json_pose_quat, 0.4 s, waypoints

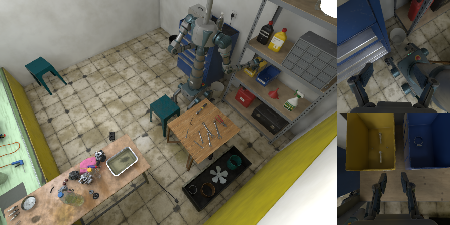R 489 -462 730, 49 2 -87, -4 -100 -4, 36. L 186 123 713, 40 -28 -87, -59 -80 -1, 96. Base. Camera -1326 -1045 2302, 34 42 -84, 77 -64 0
{"right": {"position": [0.489, -0.462, 0.730], "rotation": [0.016, -0.967, 0.024, -0.254], "gripper": 0.036}, "left": {"position": [0.186, 0.123, 0.713], "rotation": [0.073, 0.919, -0.304, 0.240], "gripper": 0.096}, "base": [0.000, 0.000, 0.000]}

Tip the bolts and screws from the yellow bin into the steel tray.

{"right": {"position": [0.560, -0.468, 0.714]}, "left": {"position": [0.187, 0.123, 0.713]}}
